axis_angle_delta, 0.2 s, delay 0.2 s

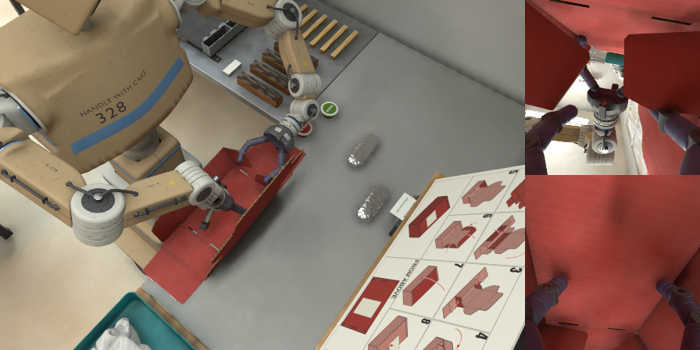R 356 17 19, -7 30 -95, -98 -21 1, 96, tips 0 -57 146, 0 56 147. L 367 127 94, 0 -99 -12, 98 3 -20, 77, tips 0 48 146, 0 -46 147. Base. Camera 736 -281 1070, -30 37 -88, 77 63 -1

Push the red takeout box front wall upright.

right position: -0.6 -0.6 6.9; rotation: 0.33 -0.34 -0.88 9.6; gripper: 8.5; thumb: 0.0 0.5 0.0; index: 0.0 -0.9 0.1
left position: 0.1 0.3 -0.9; rotation: 0.23 0.96 0.15 2.3; gripper: 8.6; thumb: 0.0 0.8 -0.1; index: 0.0 0.0 0.0
